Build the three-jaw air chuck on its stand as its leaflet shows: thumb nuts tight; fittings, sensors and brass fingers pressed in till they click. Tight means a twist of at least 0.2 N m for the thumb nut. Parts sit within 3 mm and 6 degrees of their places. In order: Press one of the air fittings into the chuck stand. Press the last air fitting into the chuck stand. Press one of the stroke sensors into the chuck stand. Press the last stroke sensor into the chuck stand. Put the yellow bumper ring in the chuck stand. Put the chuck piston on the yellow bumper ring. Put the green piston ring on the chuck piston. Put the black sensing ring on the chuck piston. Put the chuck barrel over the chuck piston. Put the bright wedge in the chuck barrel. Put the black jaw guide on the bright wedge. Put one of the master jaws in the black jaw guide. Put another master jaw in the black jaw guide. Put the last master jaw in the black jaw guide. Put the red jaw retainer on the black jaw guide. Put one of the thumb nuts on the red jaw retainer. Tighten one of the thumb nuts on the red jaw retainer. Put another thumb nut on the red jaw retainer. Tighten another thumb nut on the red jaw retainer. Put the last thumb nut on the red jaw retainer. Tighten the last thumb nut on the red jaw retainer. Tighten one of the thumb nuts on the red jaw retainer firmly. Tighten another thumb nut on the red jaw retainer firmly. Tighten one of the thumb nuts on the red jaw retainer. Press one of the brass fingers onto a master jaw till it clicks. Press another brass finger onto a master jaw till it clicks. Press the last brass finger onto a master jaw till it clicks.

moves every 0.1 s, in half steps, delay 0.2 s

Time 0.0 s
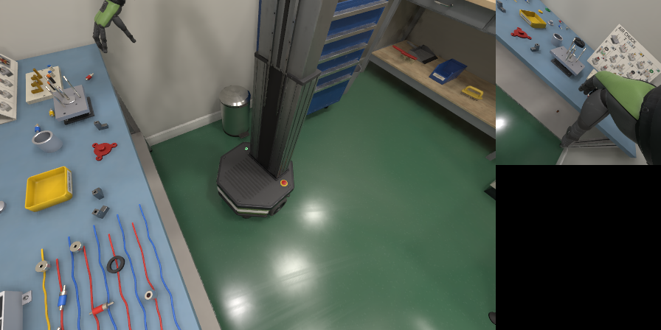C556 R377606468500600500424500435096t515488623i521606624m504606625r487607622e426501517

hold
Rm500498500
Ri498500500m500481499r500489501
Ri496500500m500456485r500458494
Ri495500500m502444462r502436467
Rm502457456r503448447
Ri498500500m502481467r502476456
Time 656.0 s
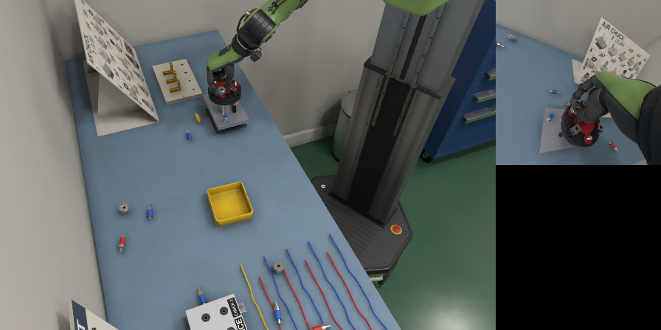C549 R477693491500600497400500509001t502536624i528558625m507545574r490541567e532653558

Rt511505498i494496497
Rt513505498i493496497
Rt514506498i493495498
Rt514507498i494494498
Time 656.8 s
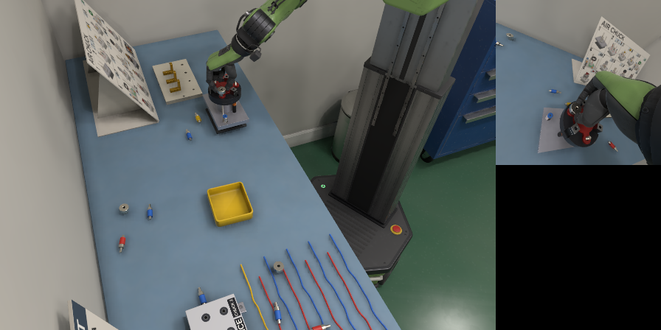C549 R477694492500600498400500509007t508532623i515563625m507545574r490541567e532653559

Rt509493501i499507500
hold
Rt501498500
Rt499499500i500501500
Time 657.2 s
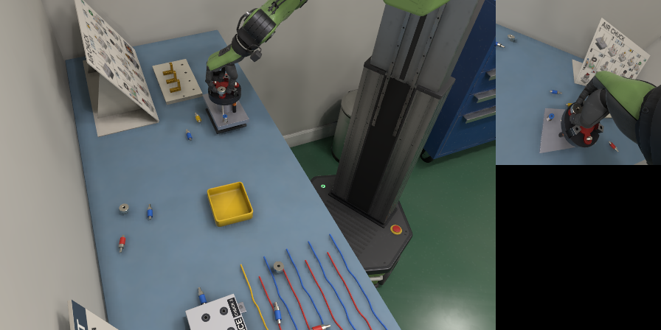C549 R477693491500600497400500509015t516527624i515568625m507545574r490541567e532653558

Ri501500500
Rt500499500i500499500
Rt499499500m500499500r500499499
Ri500500501
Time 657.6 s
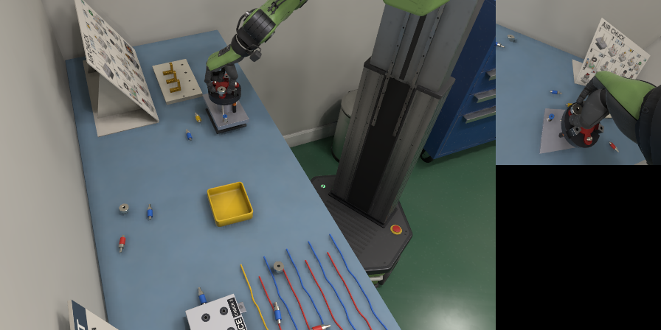C549 R477693491500600497400500509017t516525624i515570625m507545574r490541567e532653558

Rt499497501i500502501
Rt500498500
R500502500t500498500
hold
hold
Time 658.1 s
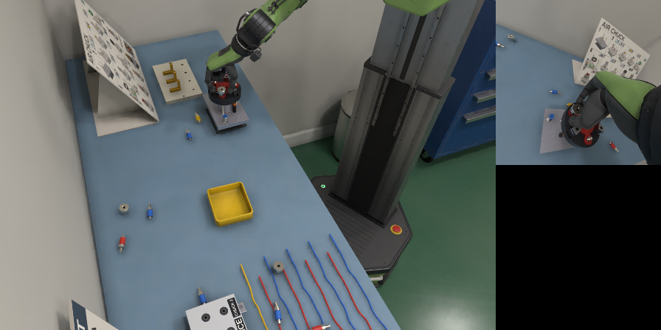C549 R477693491500600497400500509020t515523624i515571626m507544574r490540566e532653558

hold
R500502500
hold
hold
hold
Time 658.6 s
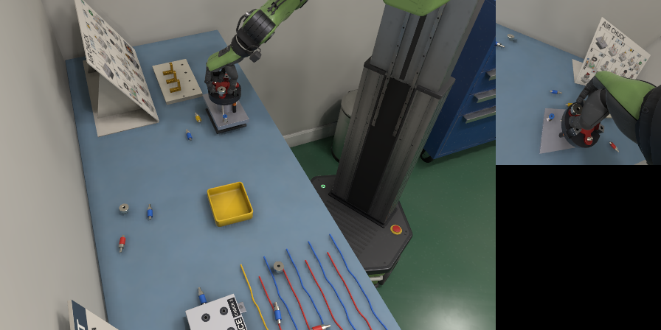C549 R477694491500600497400500509021t515522624i515571626m507544574r490540566e532653558

R500502500
hold
hold
R502502500500500500500
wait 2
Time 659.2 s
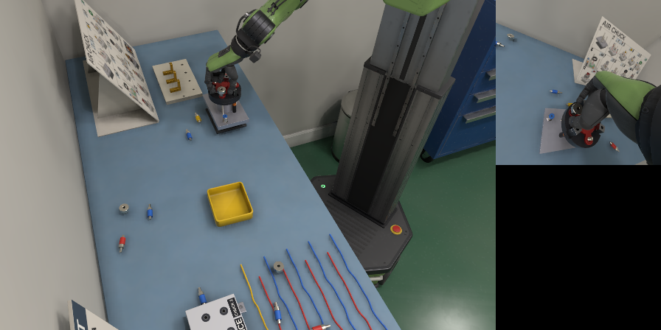C549 R477694491500600497400500509021t515522624i515571626m507544574r490540566e533653558

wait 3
R500498498
R500496498
R500496498
R500496500
R500496500
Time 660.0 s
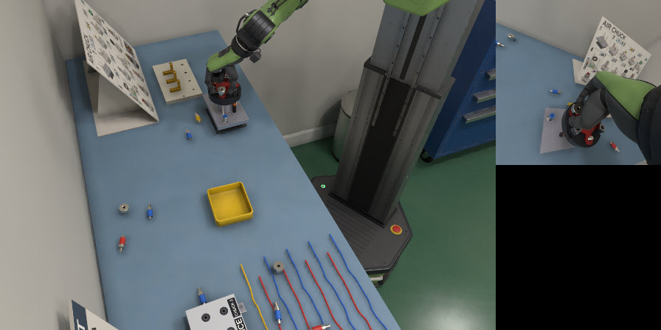C549 R477694491500600497400500509021t515522624i515571626m507544574r490540566e533653558

hold
hold
hold
R500498500t500505500i500494500
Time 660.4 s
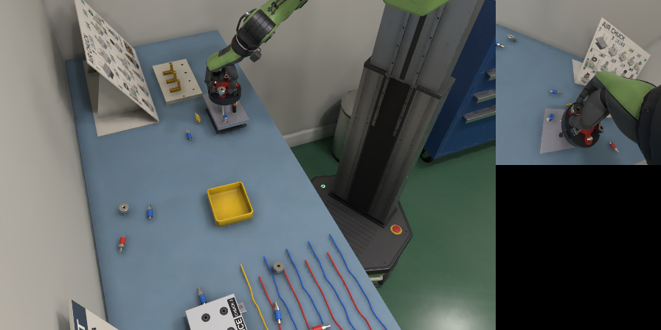C549 R477693491500600497400500509021t515522624i515571626m507544574r490540566e532653558

hold
Rt500505500i500494500
Rt500504500i500493500
Rt500504500i500494500
Rt500501500i500497499
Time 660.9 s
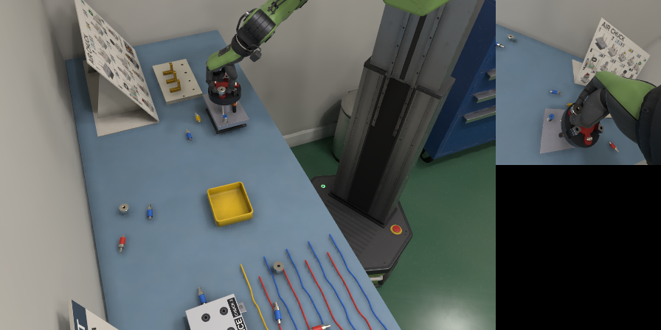C549 R477693491500600497400500509013t515527624i515565626m507544574r490540566e532653558

Rt500505499i501493498m500500499r500500499
Rt501510497i502488496m500500497r500500497
Rt501513496i502486495
Rm500500497r500500497
Rt501513497i502485496m500500497r500500497
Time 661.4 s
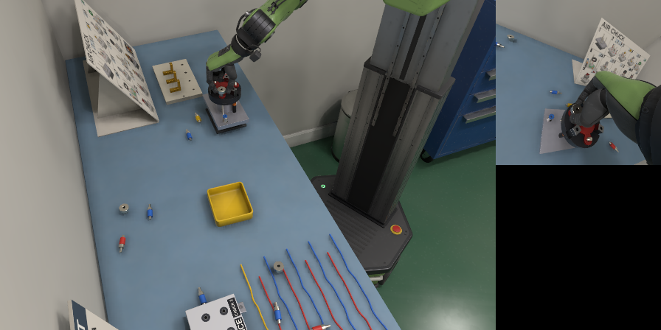C549 R477693491500600497400500509010t515528624i515563625m507544572r490540563e532653558

Rm500500497
Rm500500497r500500497
hold
Rm500500497r500501497
hold
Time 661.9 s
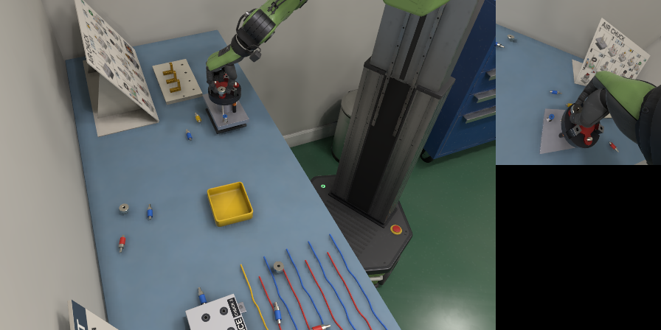C549 R477693491500600497400500509010t515528624i515563626m507544569r490540561e532653558

hold
Rm500500497r500501498
hold
hold
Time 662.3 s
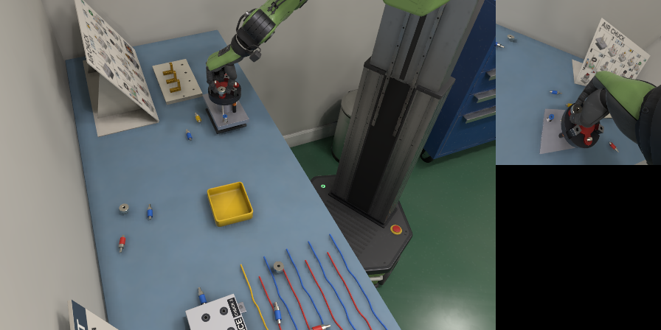C549 R477693491500600497400500509010t515528624i515562626m507544566r490541558e532653558

Rt500507499i501493498
Rt500499500i500499500m500500502r500499501
Rt500498500i500501500
Rt500497500i500503500
Rt500497500i500503500
Rt500494500i500508499m500500502r500500502
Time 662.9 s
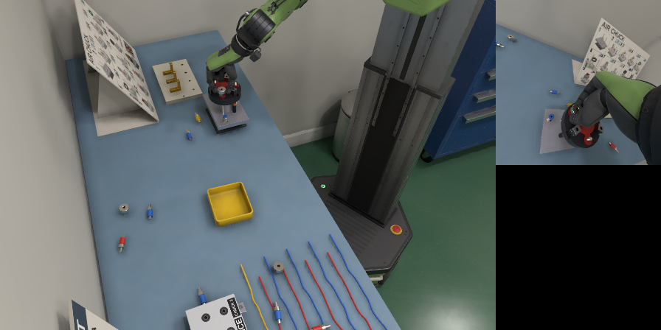C549 R477693491500600497400500509013t515526625i515564626m507544565r490541557e532653558

Rt500497500i500506499m499499505r500499505
Rt500499500r500499506
Ri500501500m499500506r500499506
Ri500499500m500500502r500500504
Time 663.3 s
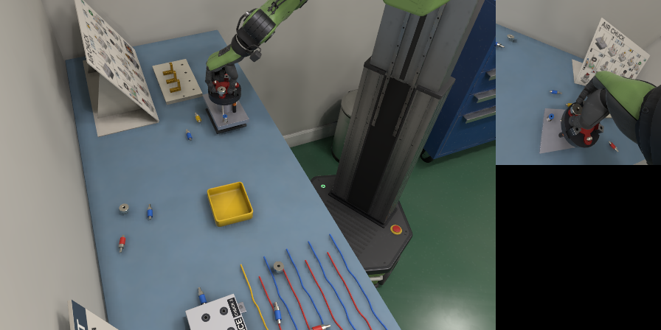C549 R477693491500600497400500509020t515522625i515571626m507544567r490541559e532653558

Rm500500502
Rm500500502
Rr500500501
hold
hold
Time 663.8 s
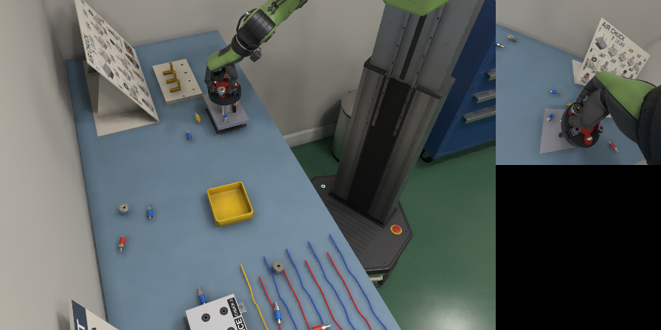C549 R477693491500600497400500509020t515523625i515571625m506543573r490540565e532653558

hold
R500482500500508500500
R498466494500512500500
R486472464502504496500
R472488432504492490500t500497500i500502500
R466500410504480488500
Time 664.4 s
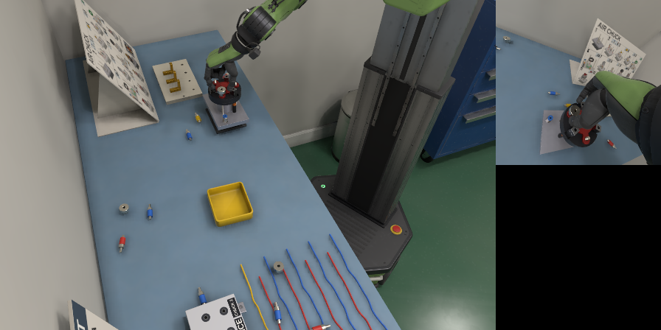C549 R476689490500600497401500514020t515523625i515571625m506543574r490540566e530655553

R470508400502470490500
R476508398500466492500t500499500
R482506400500466492500
R486510400498466494500
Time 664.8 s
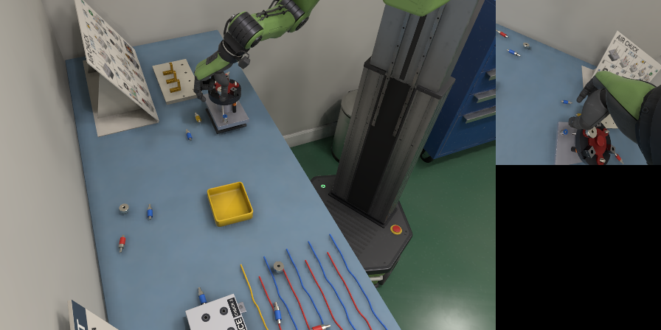C549 R470690471508600501400508498023t515520625i515573625m506543574r490540566e528661530

R488516400498464496500
R490524400496464498500
R492534402496464500500
R500542404496466502500
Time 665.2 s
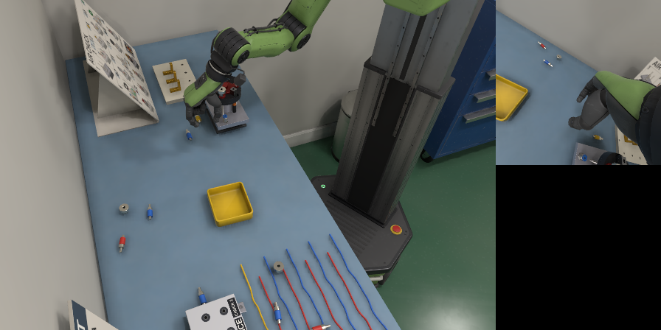C549 R467692450512599503405513473023t515520625i515573625m506543574r490540566e528662510

R506546406496466502500
R512546408494466504500
R518546408494466506500
R526542408494468506500
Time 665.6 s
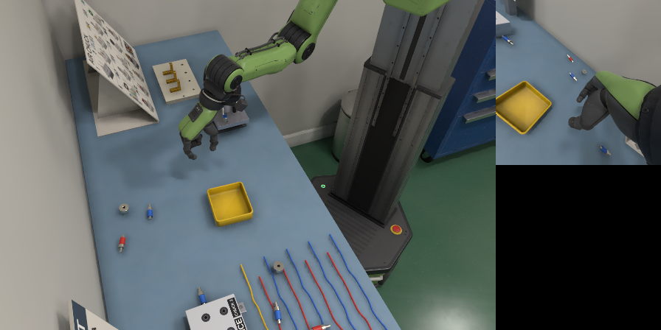C549 R467700432512599504413512452023t515520625i515573625m506543574r490540566e529660498

R532538412494468506500
R534532418494470508500
R536526428496474508500
R534520438496478506500
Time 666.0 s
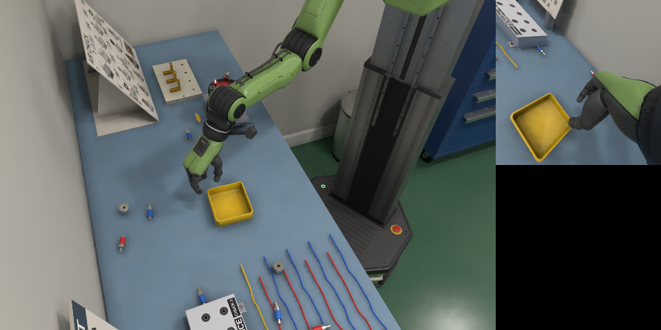C549 R473710410506600503429506429023t515520625i515573625m506543574r490540566e532656483

R532516448496480506500
R526512458496484506500
R522510470498488504500
R512504484
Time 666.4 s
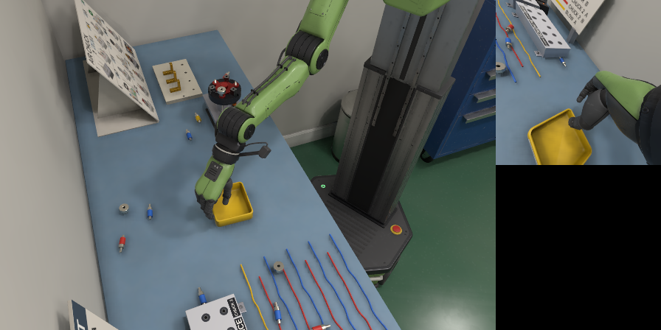C549 R479714397501600501442501419023t515520625i515573625m506543574r490540566e534653475

hold
hold
hold
B500500505
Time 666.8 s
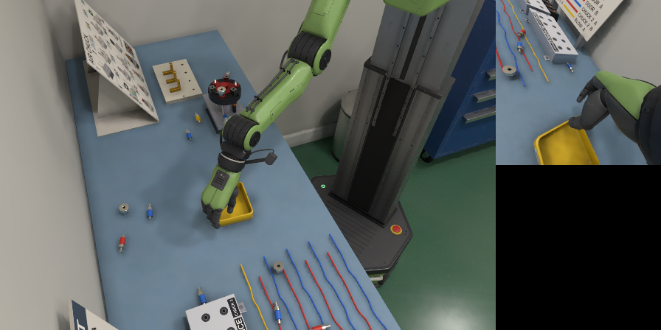C549 R481715394500600500445500416023t515520625i515573625m506543574r490540566e534652474

B500500518
R502500498 B500500536
R502500496 B500500552
R502500496 B500500561
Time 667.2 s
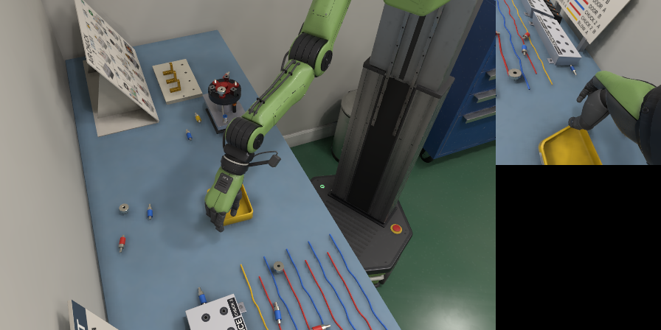C549 R487715388500600500449500414023t515520625i515573625m506543574r490540566e536652470

B500500561
B500500552
B500500539
B500500520
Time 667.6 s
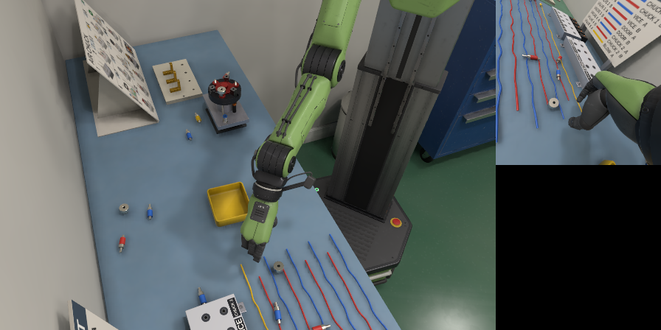C549 R507715371500600500463500407023t515520625i515573625m506543574r490540566e541652461

R498500502
R498500502
hold
hold
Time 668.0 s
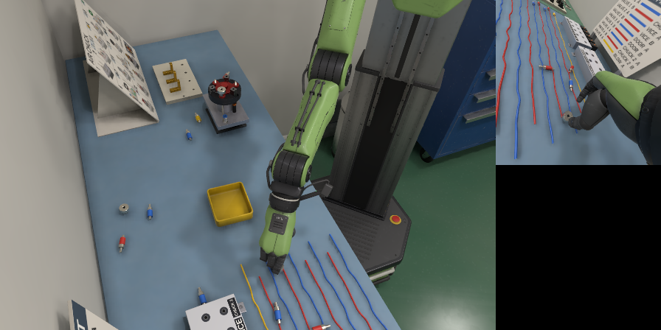C549 R513715366500600500468500405023t515520625i515573625m506543574r490540566e544652456

hold
hold
R500500500
hold
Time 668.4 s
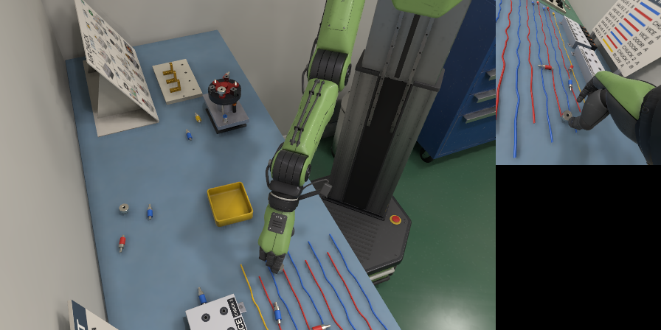C549 R513715366500600500468500405023t515520625i515573625m506543574r490540566e544652456

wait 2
R500502500
R502512502
R504524504
R504534506
R504536504
R502532502
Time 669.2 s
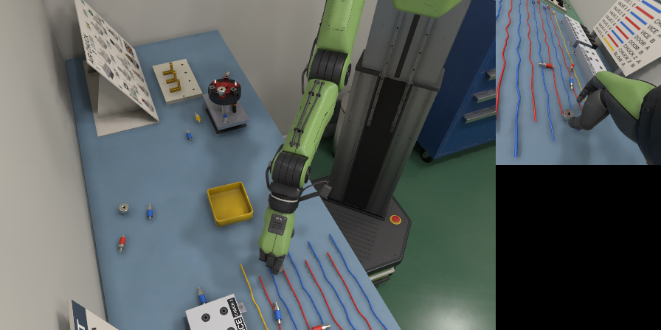C549 R514718367500600500468500405023t515520625i515573625m506543574r490540566e544652456

R500524500
R500512500
R500504500
hold
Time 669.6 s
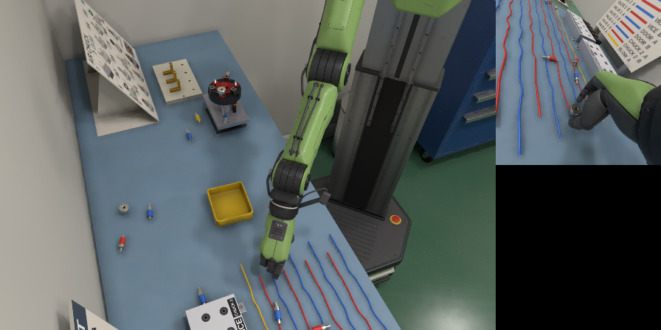C549 R514724367500600500468500405023t515520625i515573625m506543574r490540566e543650455

hold
hold
Rt500506500i500495500
hold
Rt500506500i500495500
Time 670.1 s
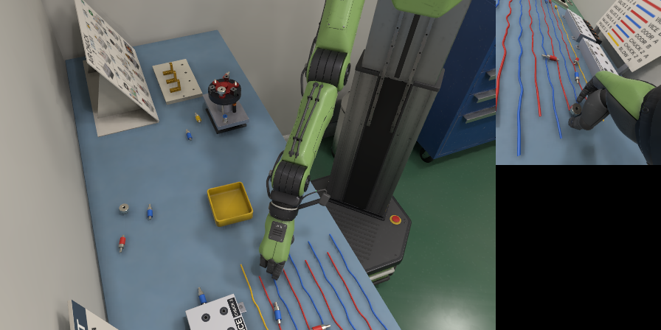C549 R514725367500600500468500405023t515520625i515573625m506543574r490540566e543650455

Rt500505500i500495500
Rt500505500i500495500
Rt500505500i500495500
Rt500505500i500495500
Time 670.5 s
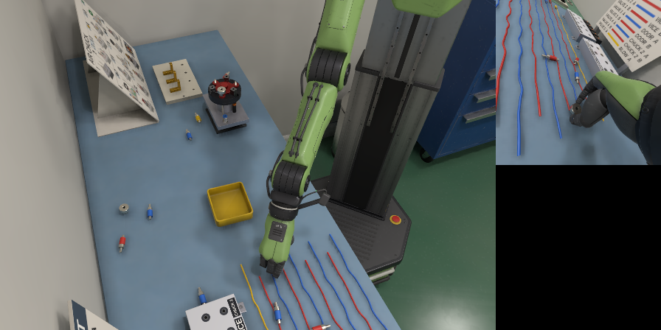C549 R514725367500600500468500405012t515528625i516566626m506543574r490540566e543650455

Rt500503499i500496499
Rt501508497i501492497m500500497r500500497
Ri501491497
Rt501510497i501490497m500500497
Ri501491498m500500497r500500497
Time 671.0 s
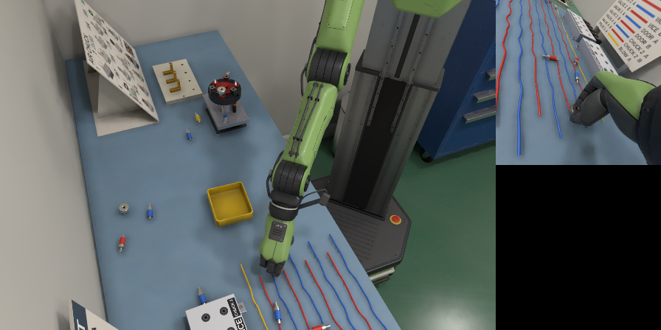C549 R514725367500600500468500405010t515529624i515564625m506543573r490540565e543650455

Rm500500497
Rm500500497r500500497
hold
R500490500m500500497r500501497
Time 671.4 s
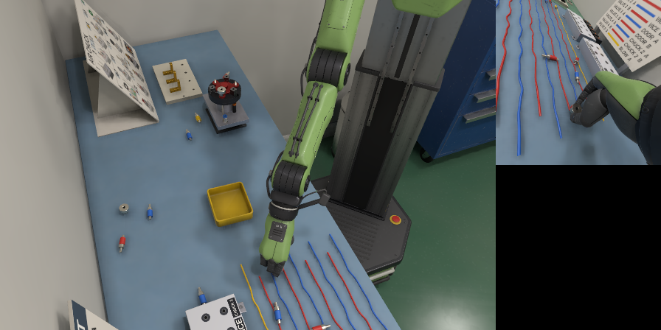C549 R514725367500600500468500405009t515530624i515564625m506544569r490540561e543650455

R500476500
R490462510500504498500
R468454526502512496500t500509498m500500497r500501498
R448456546506522494500
